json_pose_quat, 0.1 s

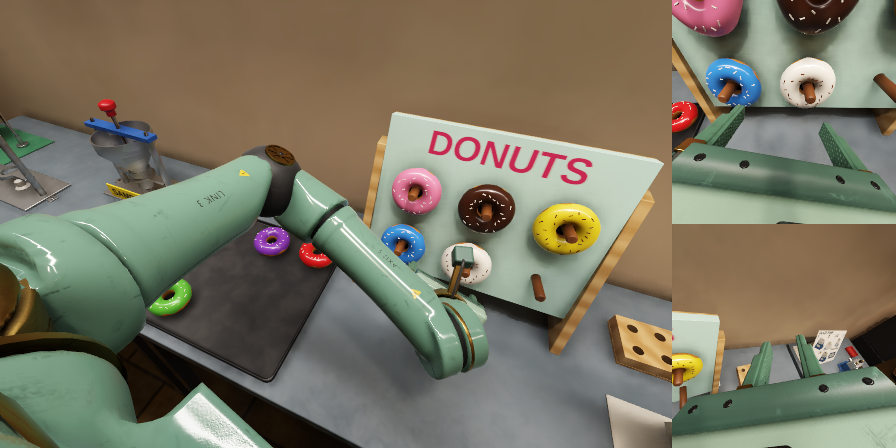R 569 -184 483, 83 -44 -35, -11 -73 67, 34. L 503 83 144, 79 20 -57, 9 -97 -22, 104. Base. Head 35 44. Camera 122 47 613, 59 41 -69, 57 -82 0
{"right": {"position": [0.569, -0.184, 0.483], "rotation": [0.344, 0.811, 0.128, 0.455], "gripper": 0.034}, "left": {"position": [0.503, 0.083, 0.144], "rotation": [0.118, -0.887, 0.011, -0.447], "gripper": 0.104}, "base": [0.000, 0.000, 0.000], "head": [0.605, 0.763]}

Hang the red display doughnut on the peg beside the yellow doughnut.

{"right": {"position": [0.569, -0.183, 0.483]}, "left": {"position": [0.488, 0.128, 0.137], "rotation": [0.104, -0.923, 0.004, -0.370]}, "head": [0.602, 0.763]}
